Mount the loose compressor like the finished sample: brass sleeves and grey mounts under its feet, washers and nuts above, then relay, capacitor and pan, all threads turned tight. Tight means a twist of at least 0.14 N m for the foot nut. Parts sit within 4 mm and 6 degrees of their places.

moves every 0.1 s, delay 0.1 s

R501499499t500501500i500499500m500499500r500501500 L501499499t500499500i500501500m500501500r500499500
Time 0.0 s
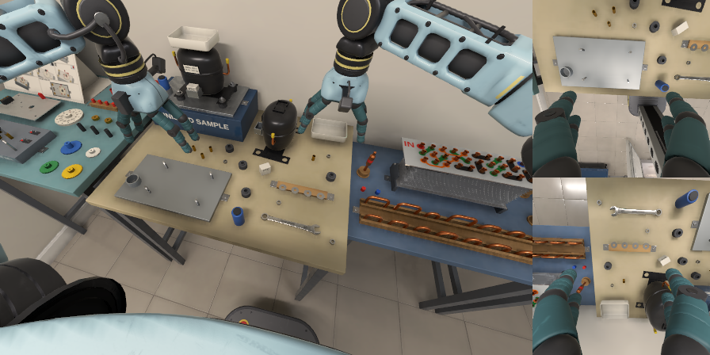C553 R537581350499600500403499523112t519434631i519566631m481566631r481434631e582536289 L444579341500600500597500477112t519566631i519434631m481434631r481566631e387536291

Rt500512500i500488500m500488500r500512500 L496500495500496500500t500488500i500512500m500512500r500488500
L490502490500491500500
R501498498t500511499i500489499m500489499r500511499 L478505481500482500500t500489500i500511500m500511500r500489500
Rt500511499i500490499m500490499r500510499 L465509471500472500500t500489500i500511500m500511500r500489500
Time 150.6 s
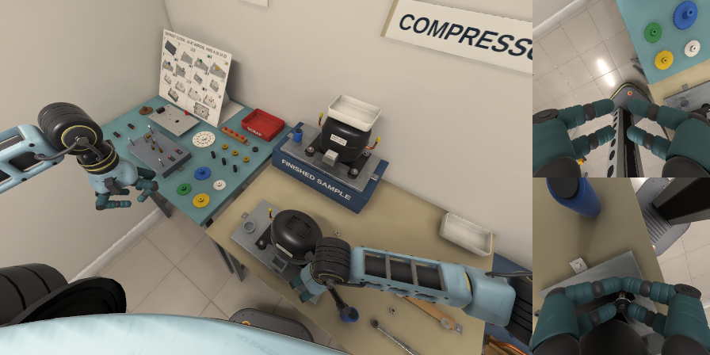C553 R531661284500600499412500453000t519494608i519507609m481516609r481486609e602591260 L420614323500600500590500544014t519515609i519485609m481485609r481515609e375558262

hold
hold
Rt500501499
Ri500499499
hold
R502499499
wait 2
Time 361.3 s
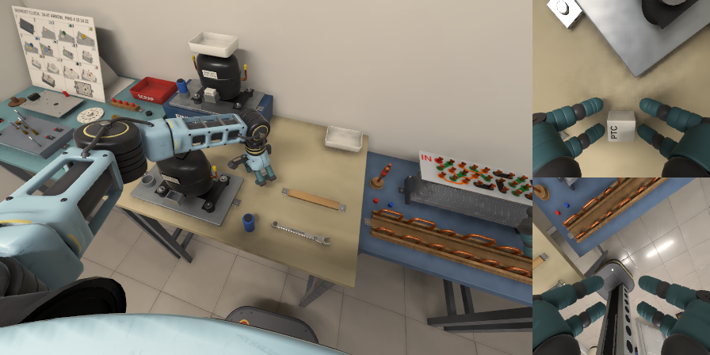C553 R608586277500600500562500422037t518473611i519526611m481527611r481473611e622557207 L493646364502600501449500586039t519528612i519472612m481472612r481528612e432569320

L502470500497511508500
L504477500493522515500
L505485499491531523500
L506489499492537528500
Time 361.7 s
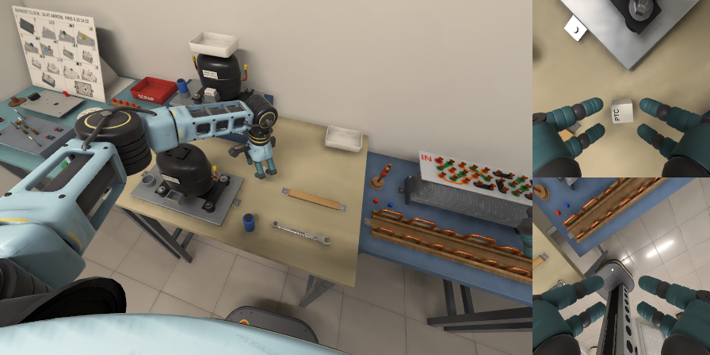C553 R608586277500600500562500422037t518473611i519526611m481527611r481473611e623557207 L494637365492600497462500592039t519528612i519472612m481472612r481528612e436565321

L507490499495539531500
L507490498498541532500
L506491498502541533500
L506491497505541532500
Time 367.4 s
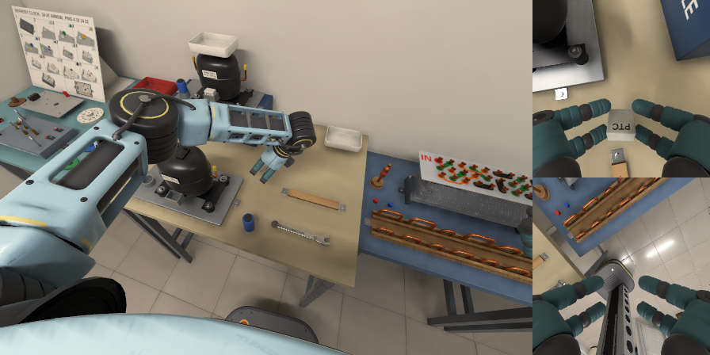C553 R608586277500600500562500422037t518473611i519526611m481527611r481473611e622557207 L497632362461589523550500586021t519519609i519481609m481478611r481522611e451557322

L499502487490469470500m500515490r500485490
L499505486493467471500m500516490r500484490
L499507486495466472500m500516489
L499509485498465472500m500517489r500484489
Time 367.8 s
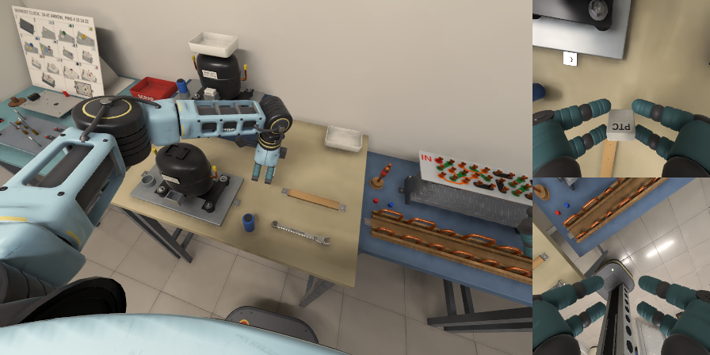C553 R608586277500600500562500422037t518473611i519526611m481527611r481473611e622557207 L498633357492600502515499599021t519519609i519481609m481478610r481522610e437560322

L499510485501465472500r500483489
L499510485503465473500m500517488r500483488
L499512486505468475500m500518488r500482488
L499514487505474479500
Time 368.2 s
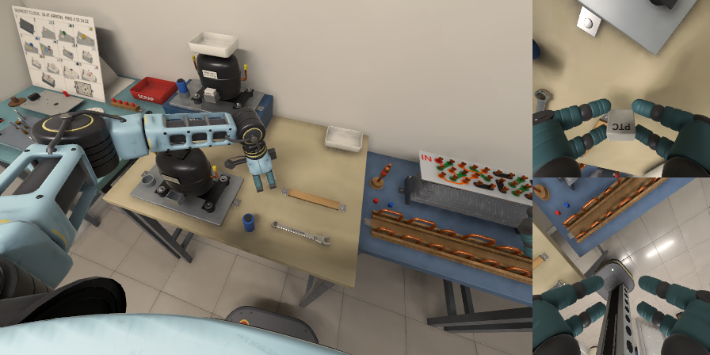C553 R608586277500600500562500421037t518473611i519526611m481527611r481473611e622557207 L499636353520598506477499597021t519519609i519481609m481478610r481522610e422564319

L500517489504481485500m500518487r500482487
L500519493m500519487r500481487
L500517496m500519486r500481486
L500512498
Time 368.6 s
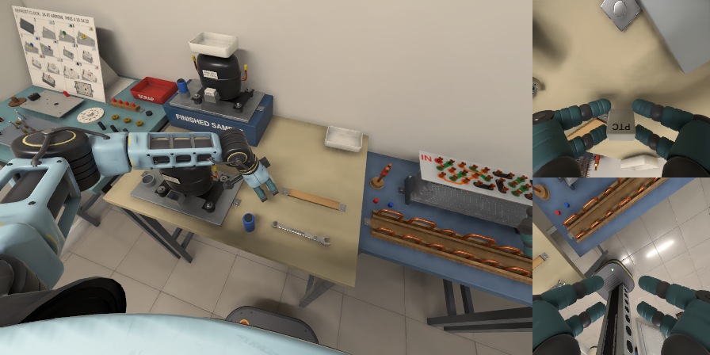C553 R608586278500600500562500422037t518473611i519526611m481527611r481473611e622557207 L499641351533593515457500590021t519519609i519481609m481478610r481522610e413568314

L499506498m500520486r500480486
Lm500520485r500480485
hold
Lm500521485r500479485
Lm500521484r500479484
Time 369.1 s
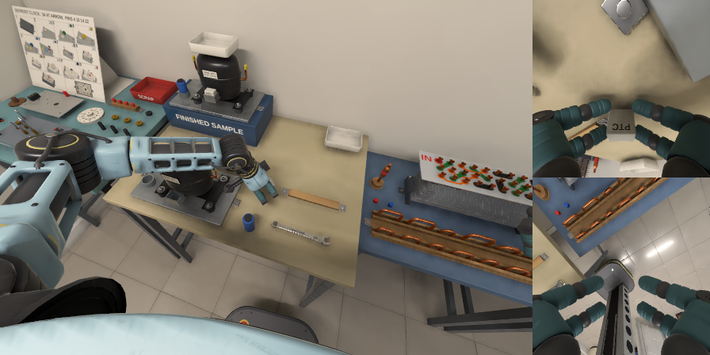C553 R608586277500600500562500422037t518473611i519526611m481527611r481473611e622557207 L499644350534593516457500590021t519519609i519481609m481478610r481522610e413570314

hold
Lm500522483
L500499500r500478483
hold
Lm500523482
Lr500477482
hold
Lm500524481r500477481
L499499499r500476481
hold
L499502499m500524480r500476480
L499505499m500525480
L499507499m500525479r500475479
L499507499
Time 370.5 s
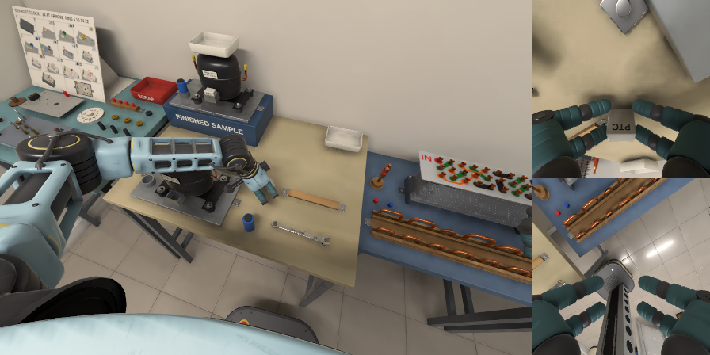C553 R608586278500600500562500422037t518473611i519526611m481527611r481473611e622557207 L499644350534593516457500590021t519519609i519481609m481479610r481522610e413570314

hold
Lm500525478r500475478
Lm500526478r500474478
hold
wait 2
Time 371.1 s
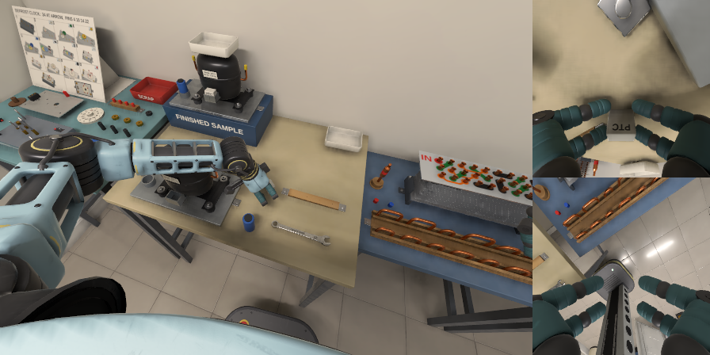C553 R608586278500600500562500422037t518473611i519526611m481527611r481473611e622557207 L499646350534593516457500590021t519519609i519481609m481479610r481522610e413571314

Lt500506501i500494501m500521481r500478481
Lt500509504i500491504m500520486r500480486
Lt500508503i500492503m500519487r500481487
Li500495502m500518488r500482488
Lm500518489r500482489
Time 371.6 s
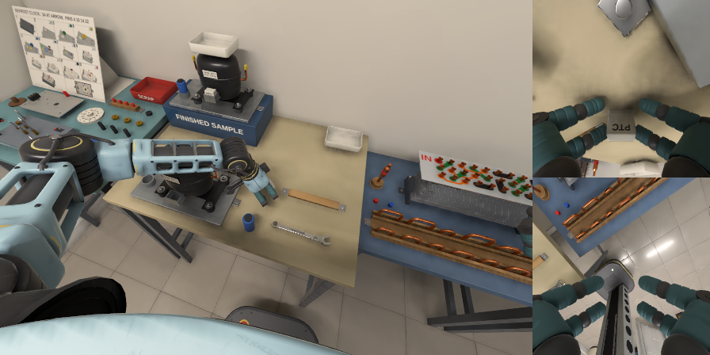C553 R608586278500600500562500422037t518473611i519526611m481527611r481473611e622557207 L499646350534593516457500590038t519528612i519473612m481478610r481522610e413571314

Lm500517489r500483489
Lm500516490r500484490
Lm500515491r500485491
Lm500514492r500486492
Lm500513493r500487493
Lm500512493
Lm500511494r500488494
Lm500510495r500489495
Lm500509495r500490495
Lm500508496r500491496
Lr500492496
Lm500507497r500493497
Lm500506498r500494498
Lm500505498r500495498
Lm500504499r500496499
Lm500503499r500497499
Lm500502499r500498499
Lm500501500r500499500
Lm500501500r500499500
Lm500499500r500501500
hold
Lm500498501r500502501
Lm500498501r500502501
Lm500497501r500503501
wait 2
L500498500499499502500
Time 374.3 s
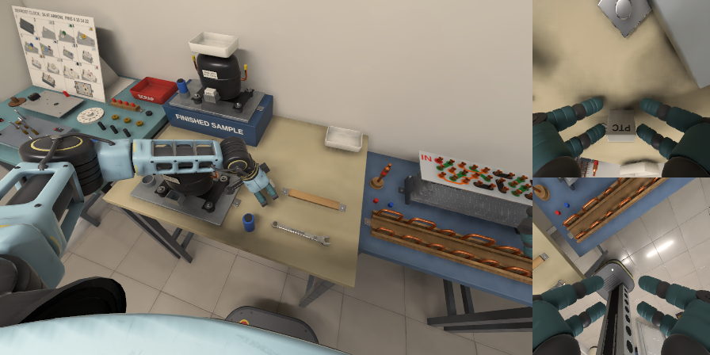C553 R608586278500600500562500422037t518473611i519526611m481527611r481473611e622557207 L499646350534593516457500590039t519528612i519472612m481473612r481527612e413571314

L500497500497499506500
L500495500494498512500
L499494500492498516500
L500494499490497519500
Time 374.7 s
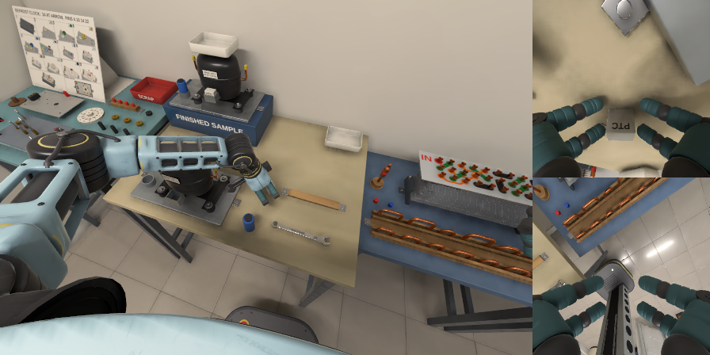C553 R608586278500600500562500422037t518473611i519526611m481527611r481473611e622557207 L499645350528595513456500590039t519528612i519472612m481473612r481527612e416570315

L500496499490497520500
L500497499491498518500
L499498499493498514500
L499498499496499509500
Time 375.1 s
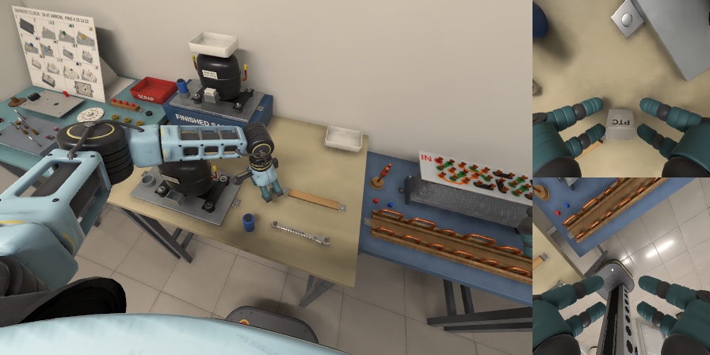C553 R608586277500600500562500422037t518473611i519526611m481527611r481473611e622557207 L499644350506600503453501588039t519528612i519472612m481473612r481527612e426569319

hold
hold
L499499499
hold
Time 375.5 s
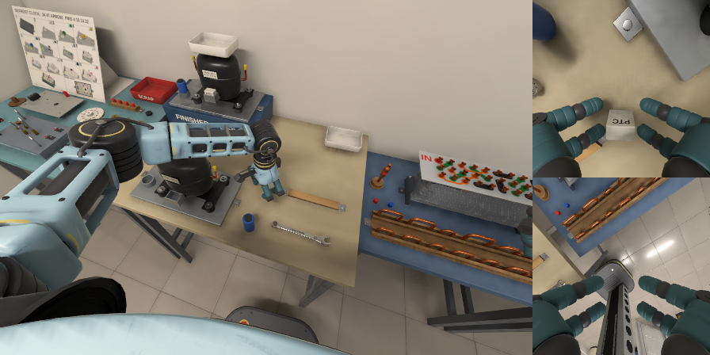C553 R608586277500600500562500422037t518473611i519526611m481527611r481473611e622557207 L498644350500600500452500588039t519528612i519472612m481473612r481527612e431568320

hold
L498499499500503500500
L497499499500505500500
L497499499500505500500
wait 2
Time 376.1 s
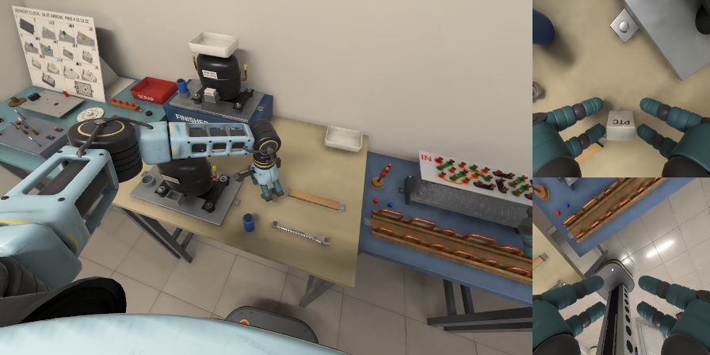C553 R608586277500600500562500422037t518473611i519526611m481527611r481473611e622557207 L498644350500600500455500589039t519528612i519472612m481473612r481527612e430568320

L499500499
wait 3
Lt500497497i500503497m500503497r500497497
Lt500499499i500501499m500501499r500499499
Lt500496498i500506497m500506497r500494497
Li500503499m500503499r500497499
Li500503499m500503499r500497499
Lt500497499i500503499m500498500r500502500
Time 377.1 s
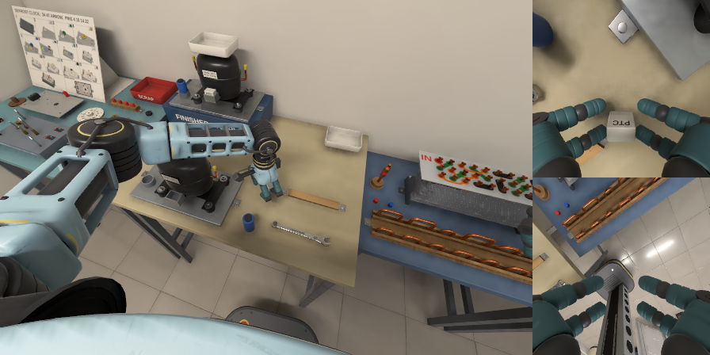C553 R608586277500600500562500422037t518473611i519526611m481527611r481473611e622557207 L498644350500600500457500590031t519524610i519477610m481476610r481524610e430568320

Lt500497498i500504498m500504498r500496498
Lt500494497i500508495m500510495r500490495
Lt500493495i500511493m500514492r500486492
Lt500494496i500510494m500513492r500487492
Lt500502502i500496504m500502500r500497500
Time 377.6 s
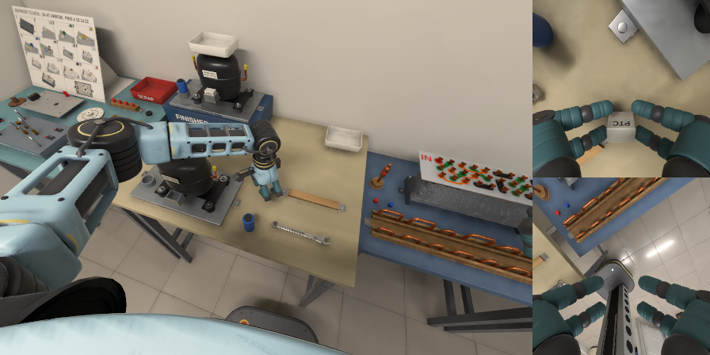C553 R608586277500600500562500422037t518473611i519526611m481527611r481473611e622557207 L498644350500600500457500590017t519518607i519484605m481478609r481522609e430568320

Lm500503500
Li500492505
Lm500505499r500495499
hold
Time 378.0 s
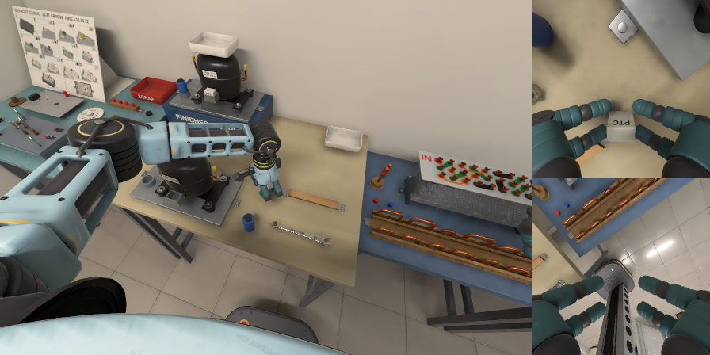C553 R608586277500600500562500422037t518473611i519526611m481527611r481473611e622557207 L498644350500600500457500590023t519520609i519481609m481477610r481523610e430568320

Lm500506498r500494498
L498498499
L497491497m500507497r500493497
L494482493
L483476481m500508496
L470474468r500492496
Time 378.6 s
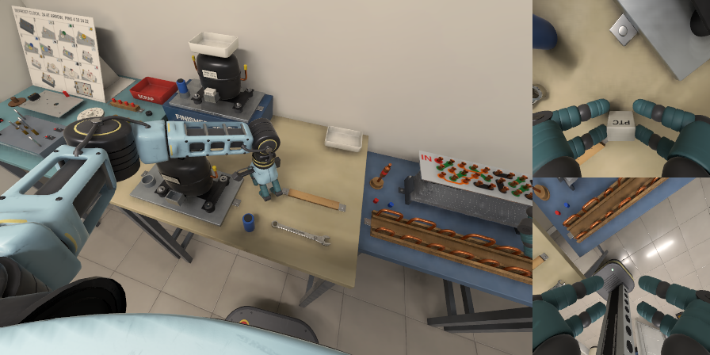C553 R608586277500600500562500422037t518473611i519526611m481527611r481473611e622557207 L497642349500600500457500590024t519520609i519480609m481477611r481523611e429567320

L460476457m500509496
L455477451r500491495e448483482
L453478449499499500500m500509495e447484477
L452479449499498500500m500510495r500490495
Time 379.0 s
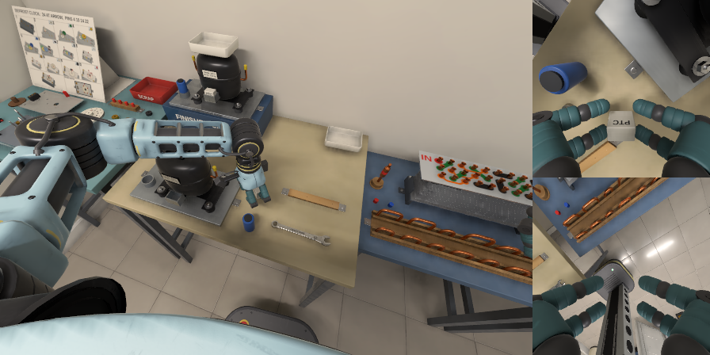C553 R608586277500600500562500422037t518473611i519526611m481527611r481473611e622557207 L487634338500600501457499590024t519520609i519480609m481478610r481523611e415563316

L448481453499492500500
L444483457499485501500m500510494r500490494
L439485466498477501500m500511494r500489494
L435486475498470501500
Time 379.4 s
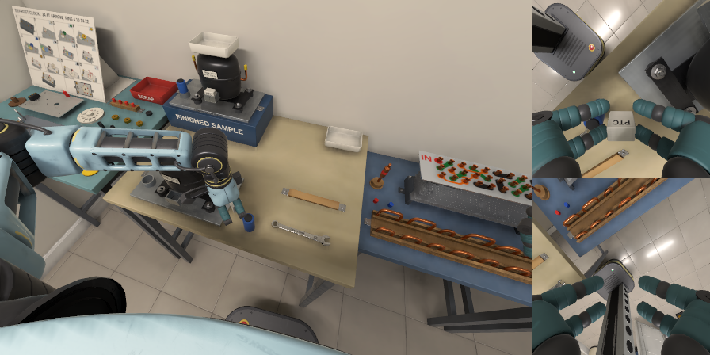C553 R608586278500600500562500422037t518473611i519526611m481527611r481473611e622557207 L471628324501600501451499587024t519520609i519480609m481478610r481523610e397558306

L433487492499465500500r500488493
L434487507499463500500m500512493
L437487522499463501500
L441489530499466501500r500487492
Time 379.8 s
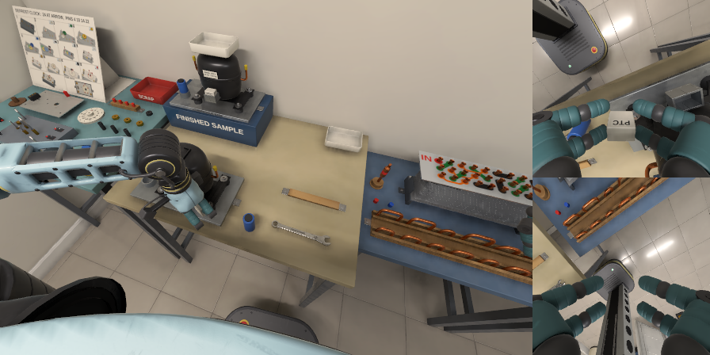C553 R608586278500600500562500422037t518473611i519526611m481527611r481473611e623556207 L451623320501600501424500565024t519520609i519480609m481478610r481522610e382554288

L454496528500473501500m500513492
L467504521500481501500
L482506511
L491504505r500486491
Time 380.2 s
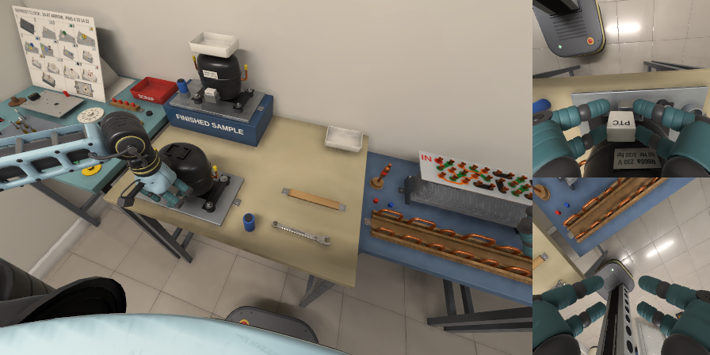C553 R608586278500600500562500422037t518473611i519526611m481527611r481473611e623556207 L436622328501600500407501538024t519520609i519480609m481478610r481522610e378552280

L497501501501498500500m500514491
hold
Lr500485491
Lm500515490
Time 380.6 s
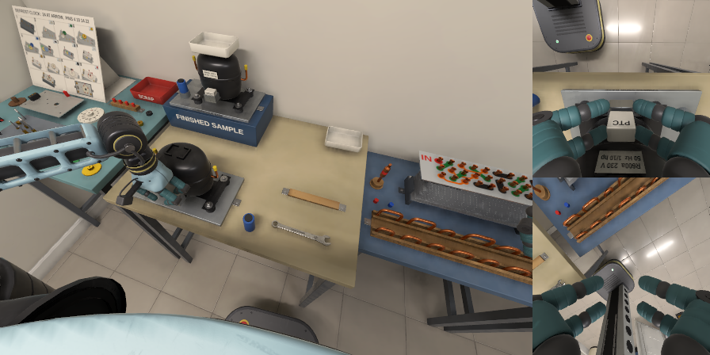C553 R608586278500600500562500422037t518473611i519526611m481527611r481473611e623556207 L434623330500600500406500534024t519520609i519480609m481478610r481522610e378552279

hold
L500500499502500497500r500484490
L500500499504501493500
L500501499506501490500m500516489
L499501498506500489500
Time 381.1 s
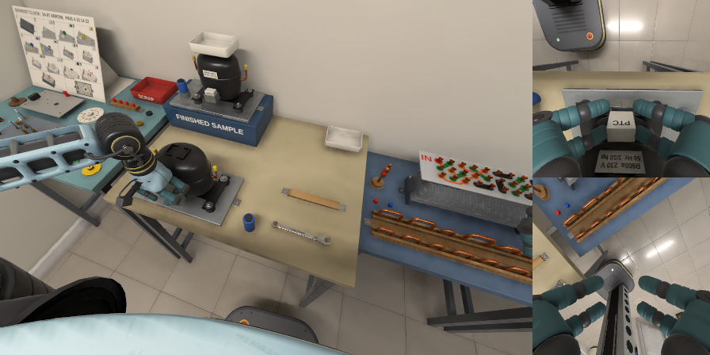C553 R608586278500600500562500422037t518473611i519526611m481527611r481473611e623556207 L434623330503600502406502534024t519520609i519480609m481478610r481522610e377552277

L499501498505500492500r500483489
hold
Lm500517489
Lm500517488
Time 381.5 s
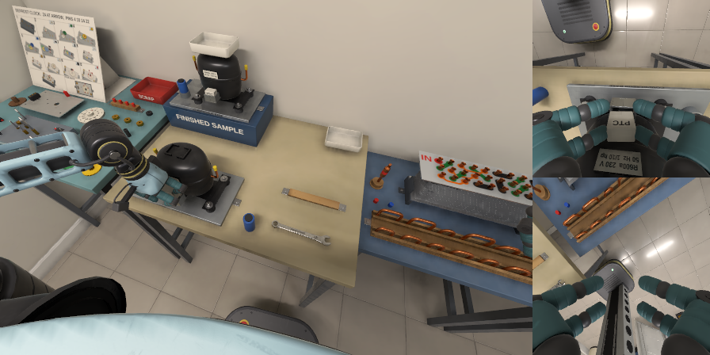C553 R608586278500600500562500422037t518473611i519526611m481527611r481473611e623556207 L434623330512599507406509534024t519520609i519480609m481478610r481522610e376551272

Lr500482488
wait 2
Lm500518487
L500500500r500481487
L501502500
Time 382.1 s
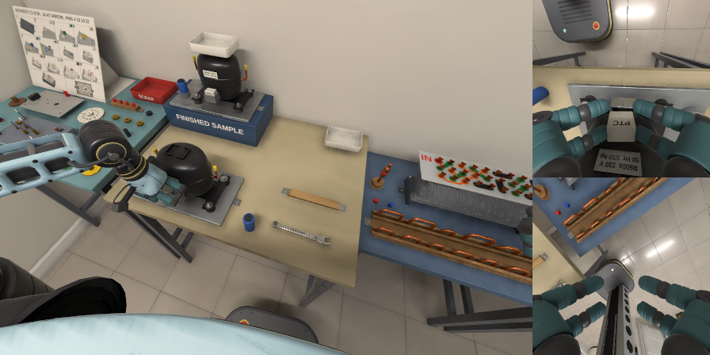C553 R608586278500600500562500422037t518473611i519526611m481527611r481473611e623556207 L434623330513599508407509534024t519520609i519480609m481478610r481522610e376551271

L500503499
Lm500519487r500480487
L498502498r500480486
L497501498
